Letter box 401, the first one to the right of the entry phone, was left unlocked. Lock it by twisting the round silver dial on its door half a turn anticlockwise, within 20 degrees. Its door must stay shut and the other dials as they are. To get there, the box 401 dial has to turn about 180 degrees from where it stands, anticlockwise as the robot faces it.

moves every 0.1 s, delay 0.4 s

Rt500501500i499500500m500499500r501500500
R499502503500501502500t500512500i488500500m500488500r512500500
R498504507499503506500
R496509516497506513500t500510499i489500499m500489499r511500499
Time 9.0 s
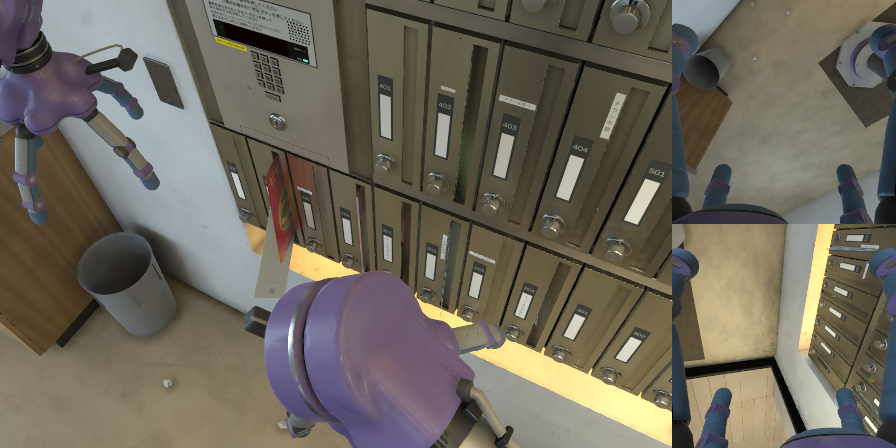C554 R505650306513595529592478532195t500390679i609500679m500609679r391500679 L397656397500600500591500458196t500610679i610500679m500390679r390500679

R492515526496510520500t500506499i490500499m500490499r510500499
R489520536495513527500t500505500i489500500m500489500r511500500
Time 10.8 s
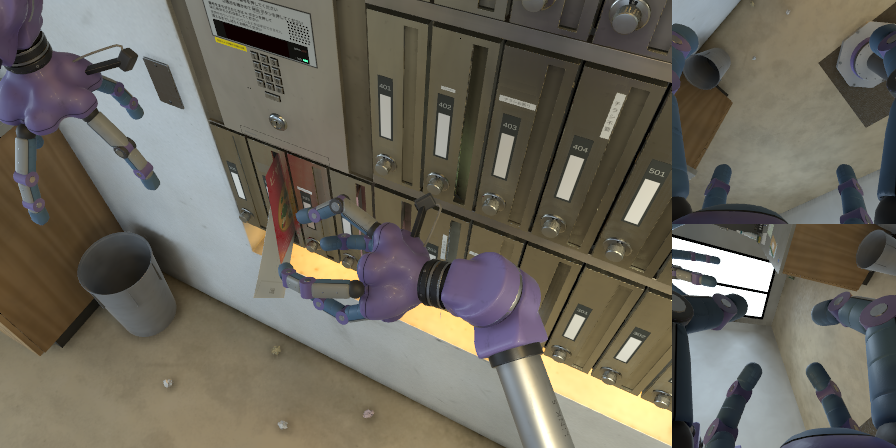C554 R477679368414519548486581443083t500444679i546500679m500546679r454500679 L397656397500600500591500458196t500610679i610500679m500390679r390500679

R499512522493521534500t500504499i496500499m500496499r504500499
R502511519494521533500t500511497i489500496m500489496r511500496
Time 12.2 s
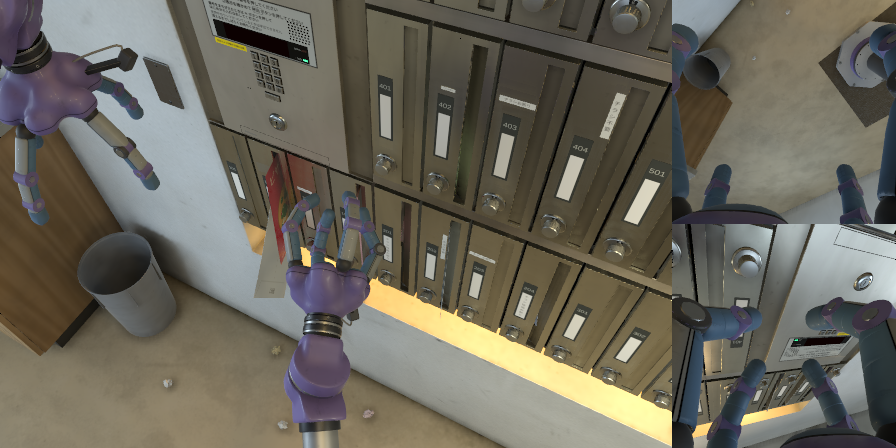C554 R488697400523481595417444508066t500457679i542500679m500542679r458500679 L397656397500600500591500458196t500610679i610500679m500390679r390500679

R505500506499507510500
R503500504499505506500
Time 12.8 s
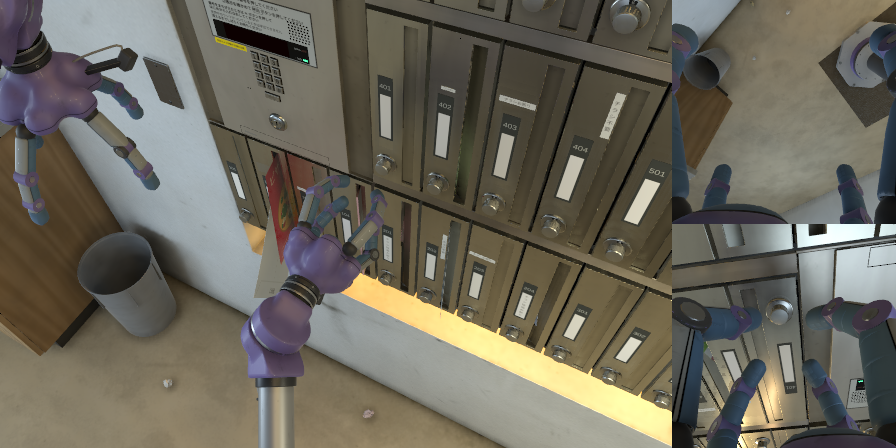C554 R494701407549499587447421529066t500457679i542500679m500542679r458500679 L397656397500600500591500458196t500610679i610500679m500390679r390500679

R502499503t500504500i496500500m500496500r504500500
R505499506t500505500i495500500m500495500r505500500
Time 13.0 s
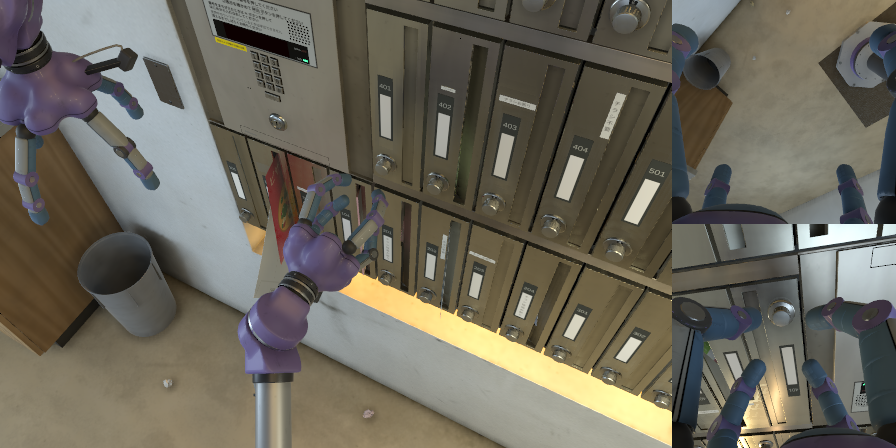C554 R494700407549500587447420530066t500457679i542500679m500542679r458500679 L397656397500600500591500458196t500610679i610500679m500390679r390500679

R508499510t500505500i495500500m500495500r505500500
R510499514t500505500i494500500m500494500r505500500
R512498517t500505500i495500500m500495500r505500500
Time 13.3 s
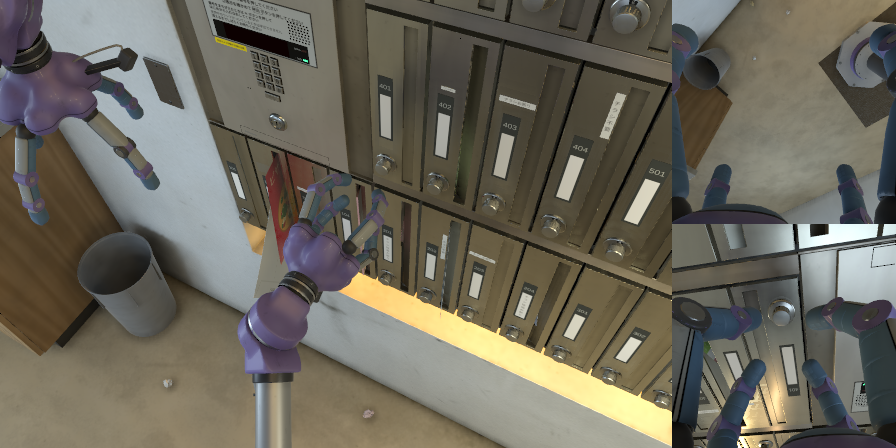C554 R495700407549500587447420530064t500458679i542500679m500542679r458500679 L397656397500600500591500458196t500610679i610500679m500390679r390500679

R513498519t500505500i494500500m500494500r505500500
R513498518t500505500i494500500m500494500r506500500
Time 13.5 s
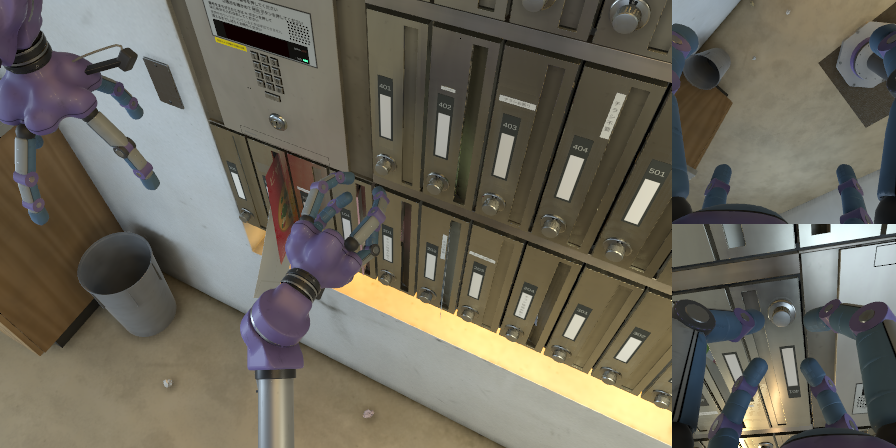C554 R496700409549500587447420530057t500462679i538500679m500538679r462500679 L397656397500600500591500458196t500610679i610500679m500390679r390500679

R511499516t500505500i494500500m500494500r506500500
R508499512t500505500i494500500m500494500r506500500
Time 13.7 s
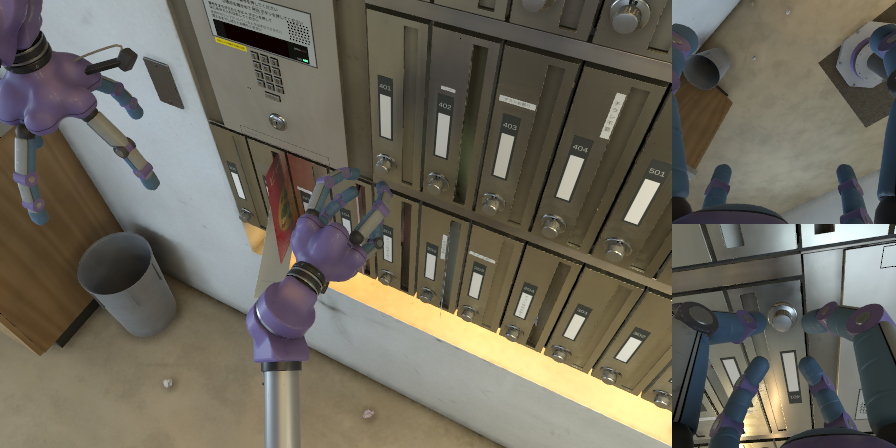C554 R498700413549500587447420530050t500465679i535500679m500535679r465500679 L397656397500600500591500458196t500610679i610500679m500390679r390500679

R506500509t500505500i494500500m500494500r506500500
R504500507t500505500i494500500m500494500r506500500
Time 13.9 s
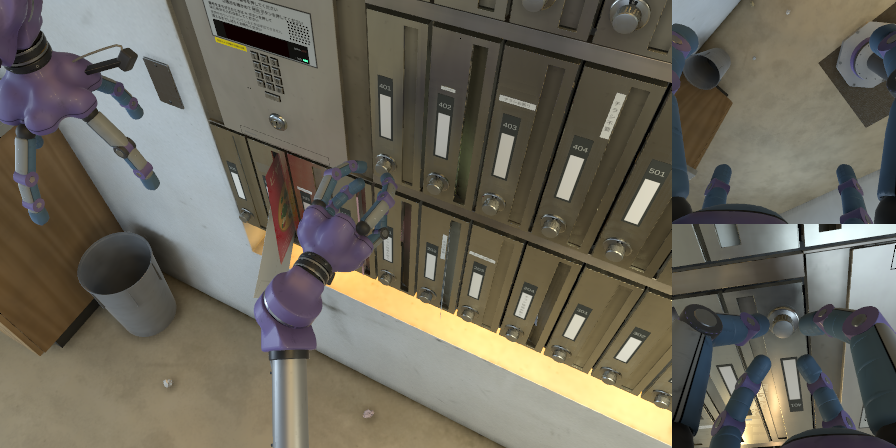C554 R501699417549500587447421530044t500468679i532500679m500532679r468500679 L397656397500600500591500458196t500610679i610500679m500390679r390500679

R503501505t500505500i494500500m500494500r506500500
R502500503t500505499i494500499m500494499r506500499
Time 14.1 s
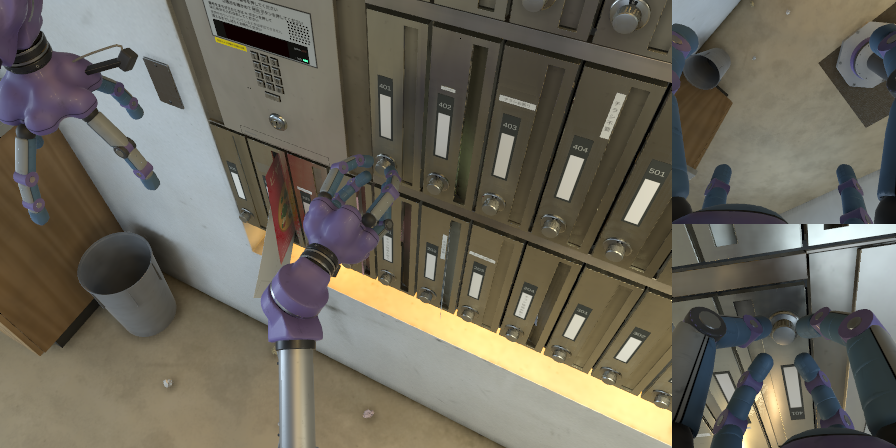C554 R503699420549500587447421530037t500471679i528500679m500528679r471500679 L397656397500600500591500458196t500610679i610500679m500390679r390500679

R501500502t500506500i499500499m500494499r506500499
Rt500500499m500494500r506500500
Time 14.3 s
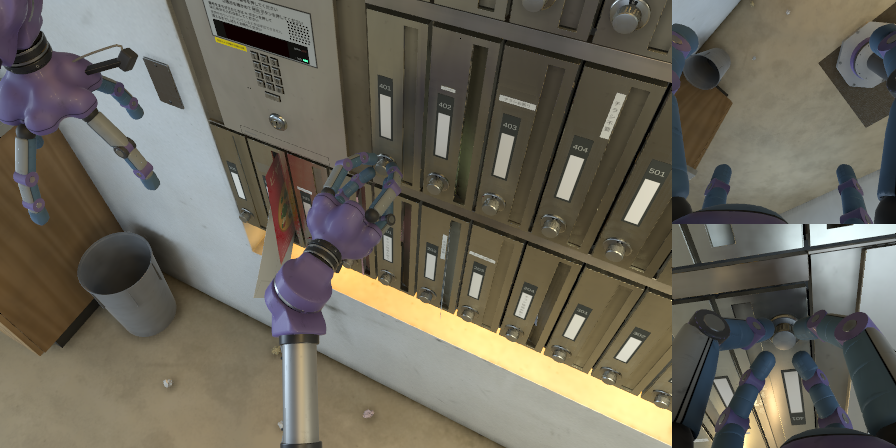C554 R504699421549500587447420530031t500475679i525500679m500525679r475500679 L397656397500600500591500458196t500610679i610500679m500390679r390500679

Rt500504498i492500497m500494497r505500498
Rt500513492i479500489m500482489r517500490
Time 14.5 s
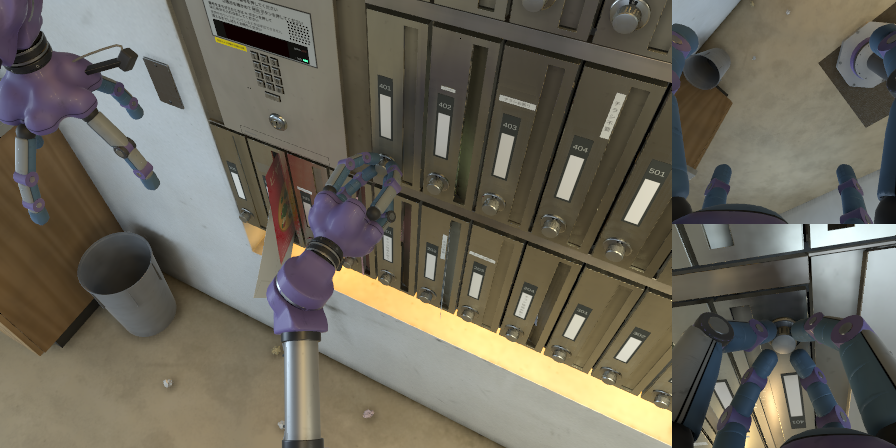C554 R504699422549500587447421530024t500477679i523500680m500521679r478500679 L397656397500600500591500458196t500610679i610500679m500390679r390500679

Rt500518490i473500485m500477484r522500485
Rm501478486
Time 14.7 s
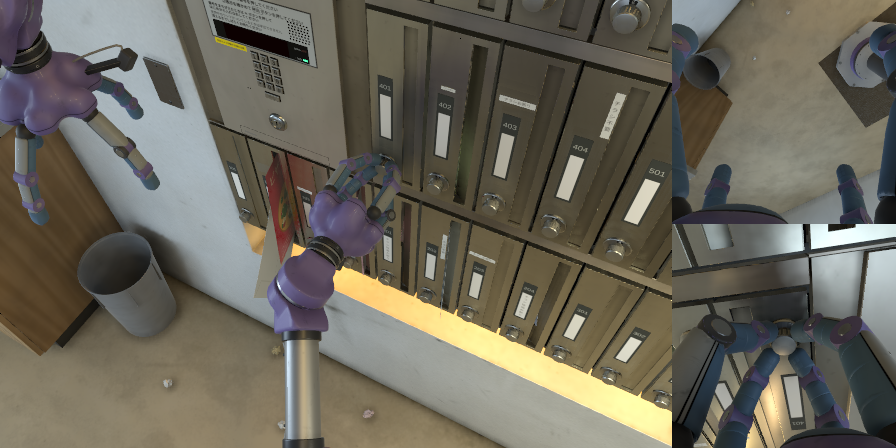C554 R504699422549500587447421530023t500478680i524500680m500520680r480500680 L397656397500600500591500458196t500610679i610500679m500390679r390500679

Rt500516491
Rr521499487
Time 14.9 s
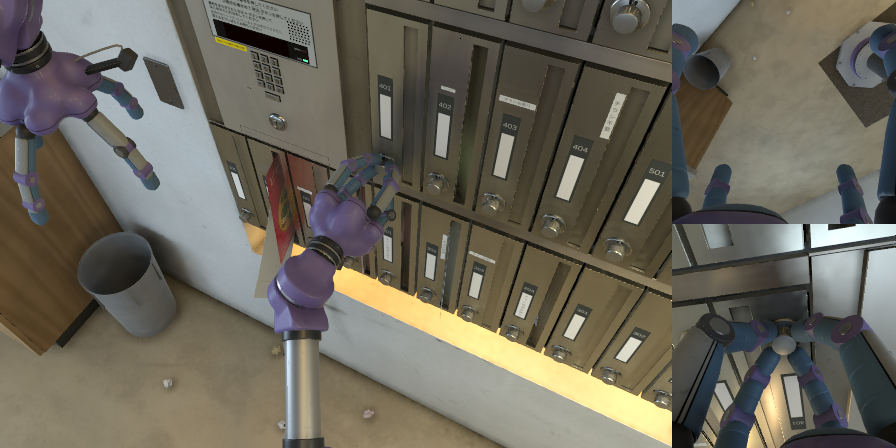C554 R504699422549500587447421530021t500478679i522500679m500519679r481500679 L397656397500600500591500458196t500610679i610500679m500390679r390500679

hold
hold
R500499500497501496500
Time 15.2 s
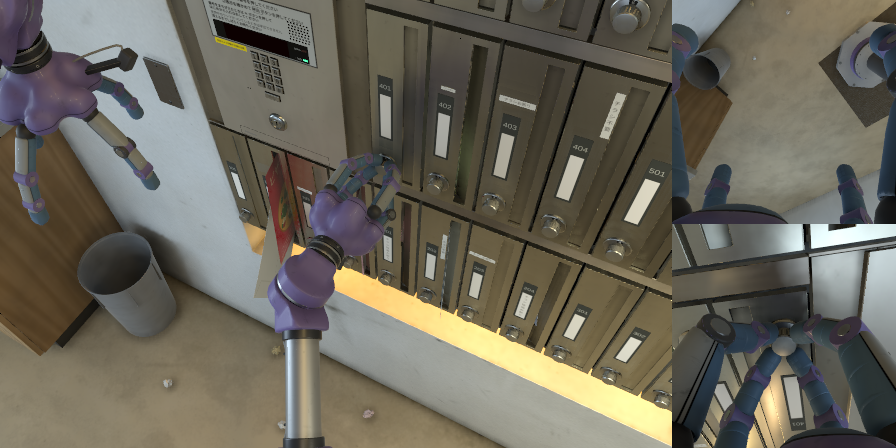C554 R504699422549500587447421530020t500479678i521501679m499518678r482500678 L397656397500600500591500458196t500610679i610500679m500390679r390500679

R500499500493501489500i476499486
R499500500488500479500m502478487
R499500500482500470500i476498486
R499500500478500464500t500517490i474498485m503477485r523499485
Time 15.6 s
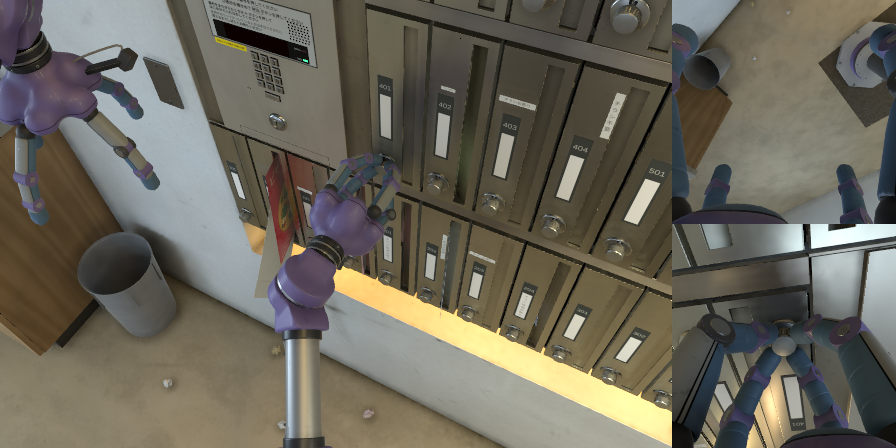C554 R504699423550500587446422531020t500479678i521501679m499518678r482500678 L397656397500600500591500458196t500610679i610500679m500390679r390500679

R499500500476500460500t500521488i470498481m503473482r527499482
R500500500475500458500t500523486i467498478m503470479r530500479
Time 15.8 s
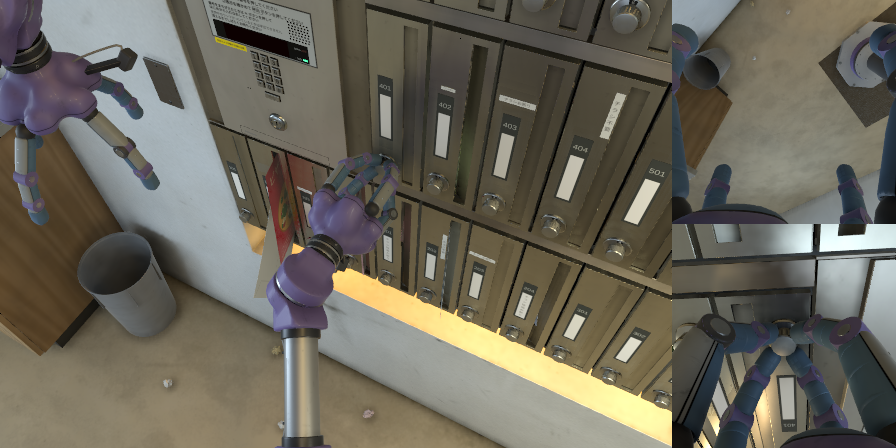C554 R504699423550500587435433537020t500479678i521501679m499518678r482500678 L397656397500600500591500458196t500610679i610500679m500390679r390500679

R499500500475500458500i467498479
R499500500475500458500
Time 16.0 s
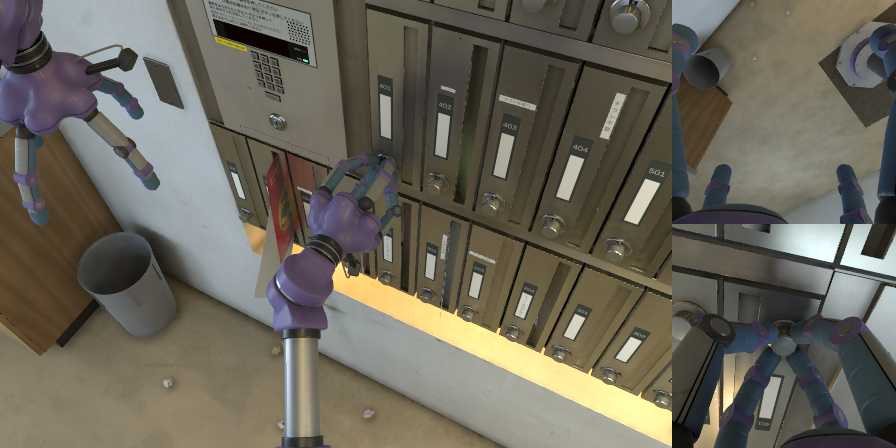C554 R504699423550500587421458545020t500479678i521501679m499518678r482500678 L397656397500600500591500458196t500610679i610500679m500390679r390500679

R500500500475500458500r529499480
R500500500474500458500
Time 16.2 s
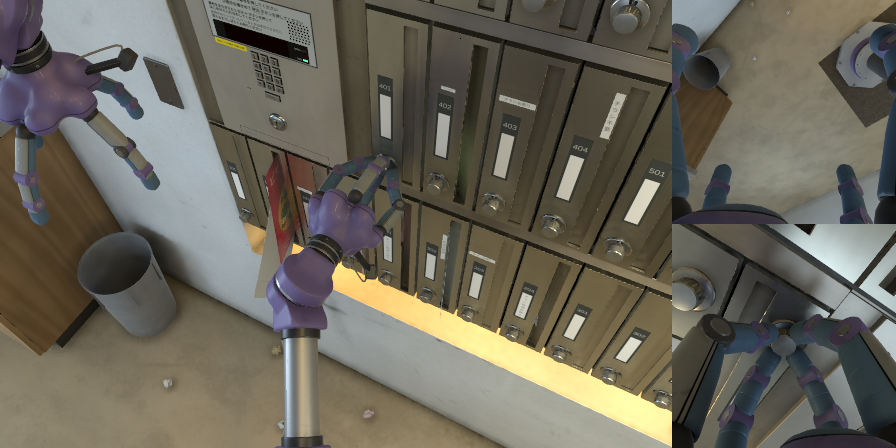C554 R504699423550500587413493550019t500479678i521501679m499518678r482500678 L397656397500600500591500458196t500610679i610500679m500390679r390500679

R500500499474500458500
R500500499475500458500
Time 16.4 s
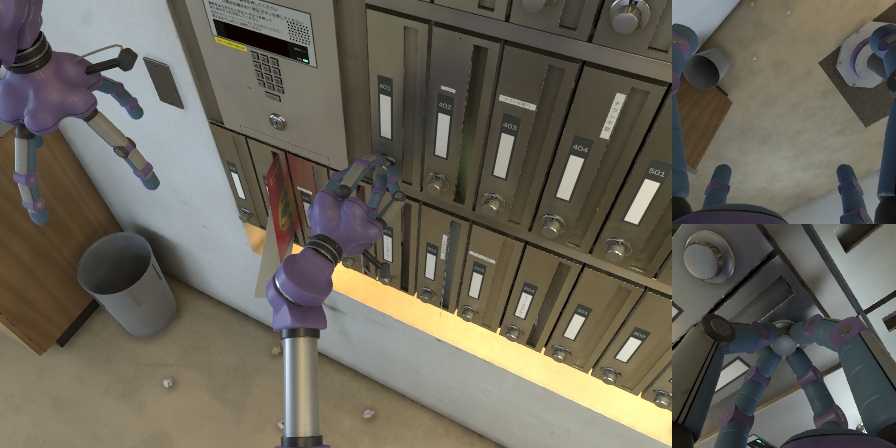C554 R504700423550500587417528548019t500479678i521501679m499518678r482500678 L397656397500600500591500458196t500610679i610500679m500390679r390500679

R500500499475499458500
R500500499475499458500
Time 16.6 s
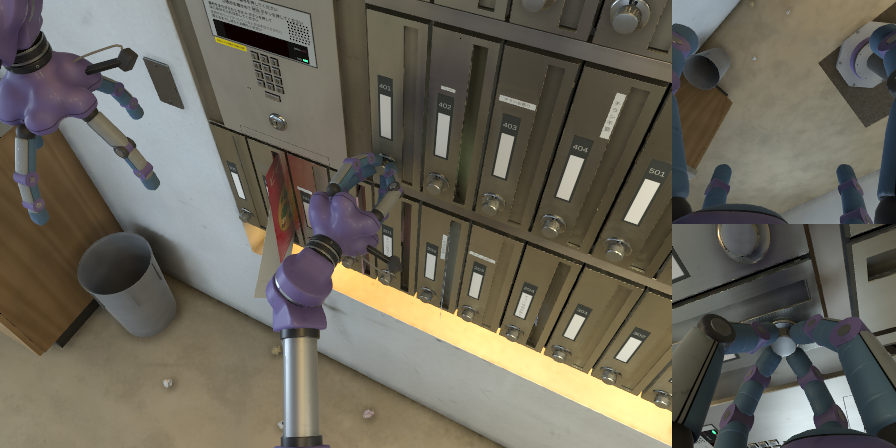C554 R504700423550500587430560540019t500479678i521501679m499518678r482500678 L397656397500600500591500458196t500610679i610500679m500390679r390500679

R500500499475500458500
R500500499475500458500t500522487i467496479m504470479
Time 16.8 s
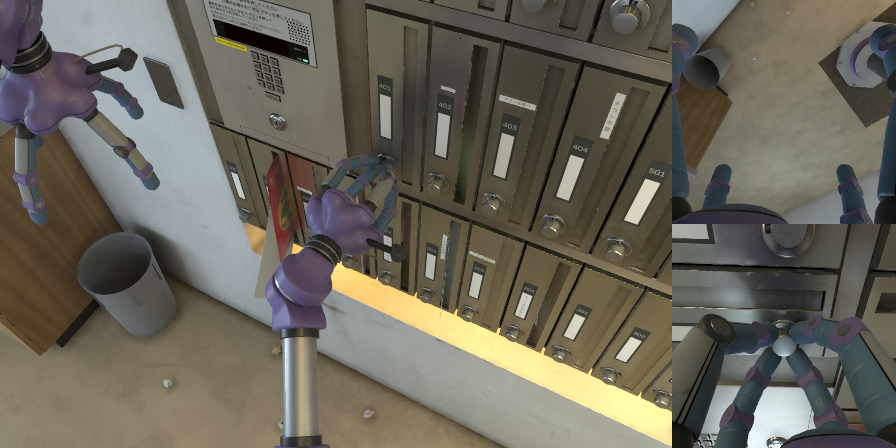C554 R504700423550500587453584527019t500479678i521501679m499518678r482500678 L397656397500600500591500458196t500610679i610500679m500390679r390500679

R500500499476500461500
R501500499478500464500
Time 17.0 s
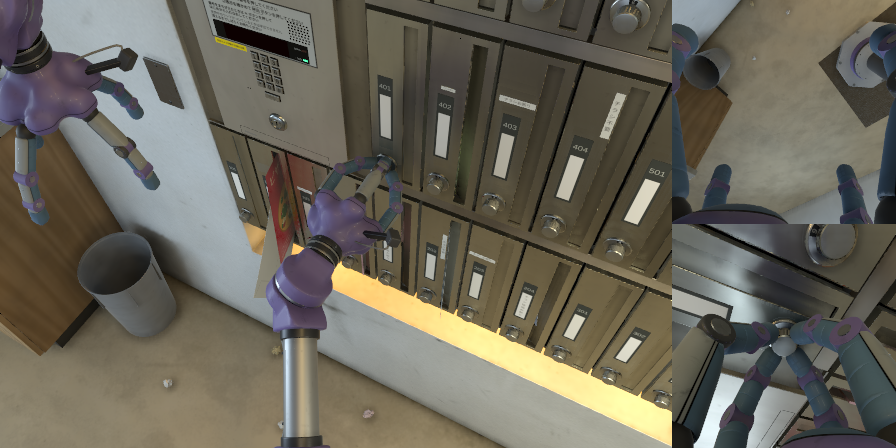C554 R504700423550500587481598510019t500479678i521501679m499518678r482500678 L397656397500600500591500458196t500610679i610500679m500390679r390500679

R500500499483500472500
R500499499489499482500
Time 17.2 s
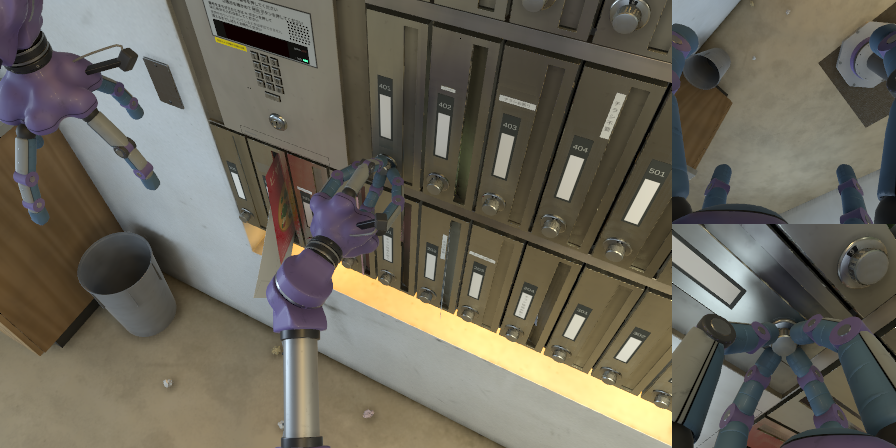C554 R504700423550500587512599493019t500479678i521501679m499518678r482500678 L397656397500600500591500458196t500610679i610500679m500390679r390500679

R500499499495499492500
R500499499498500497500t500521487i469496480m505471481r528498481
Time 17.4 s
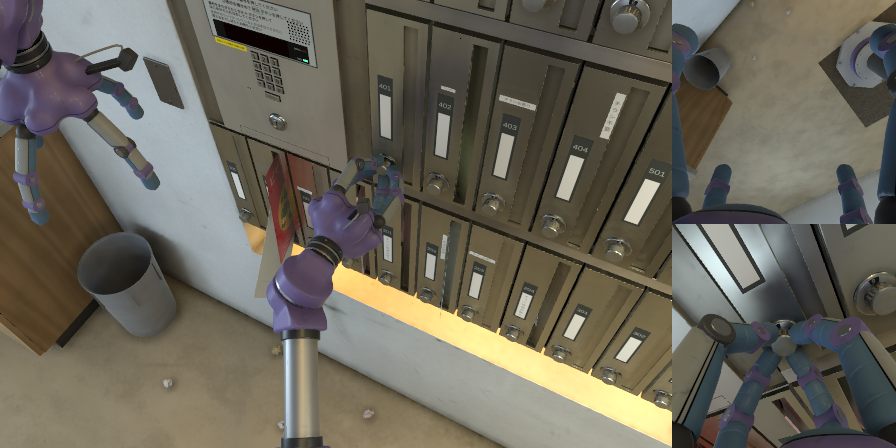C554 R504700423550500587538590478019t500479678i521501679m499518678r482500678 L397656397500600500591500458196t500610679i610500679m500390679r390500679

hold
Rt500522487i467496479m505470480r529498480
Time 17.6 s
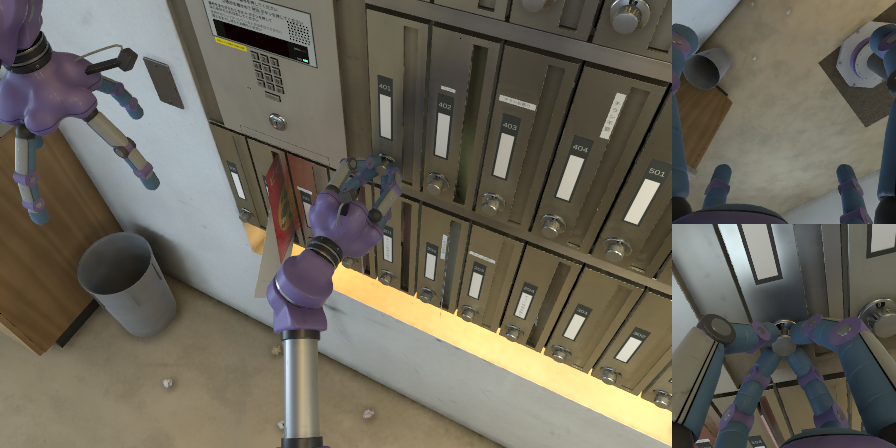C554 R504700423550500587551581471019t500479678i521501679m499518678r482500678 L397656397500600500591500458196t500610679i610500679m500390679r390500679

hold
Rt500514493i479498489m503481489r519499489
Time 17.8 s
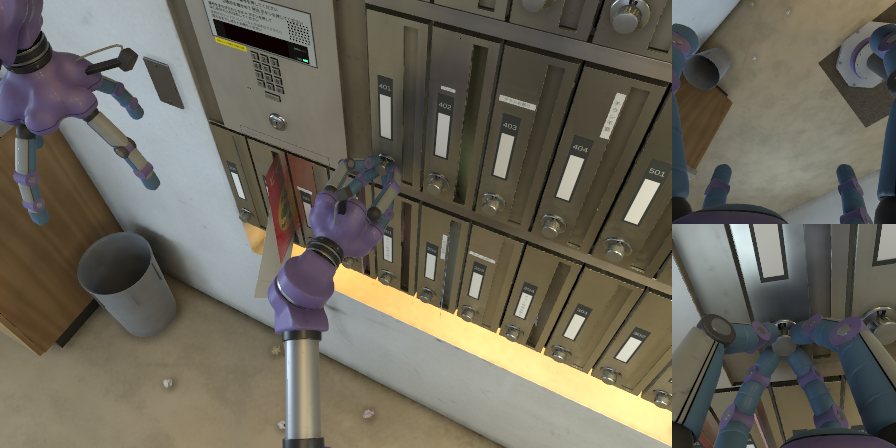C554 R504700423550500587553579470019t500479678i521501679m499518678r482500678 L397656397500600500591500458196t500610679i610500679m500390679r390500679

Rt500502499i496500499m501497499r503500499
R500499500499500499500t500498500i502500500m500502500r498500500
Rt500496500i503500500m500503500r497500500
R500500499t500492499i508499499m501509499r491500499
R498500497t500480500i521499499m501524499r476499499
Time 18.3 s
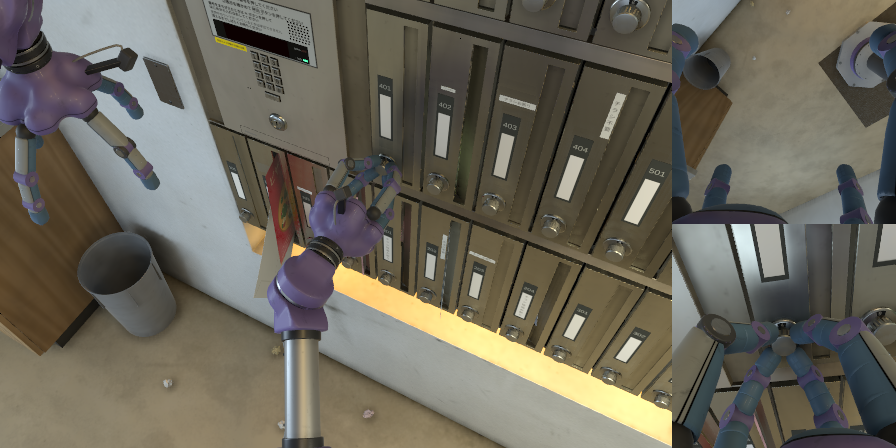C554 R504700422550500587553579470021t500478679i522501679m499519679r481500679 L397656397500600500591500458196t500610679i610500679m500390679r390500679

R496501494t500477500i529499500m501533500r467499500
R493501489t500476501i529500501m500531501r469500501
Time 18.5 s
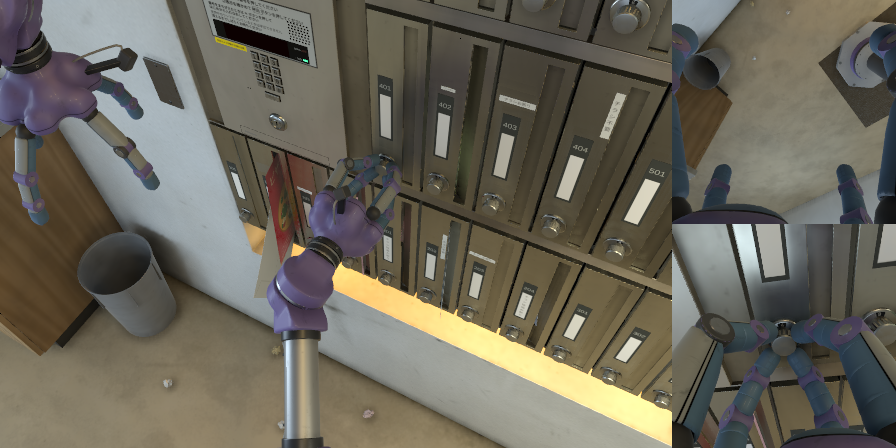C554 R504700422550500587554579469025t500476679i523501679m499521679r479501679 L397656397500600500591500458196t500610679i610500679m500390679r390500679

R489501482t500482500i519500500
R485500476500500499500t500489500
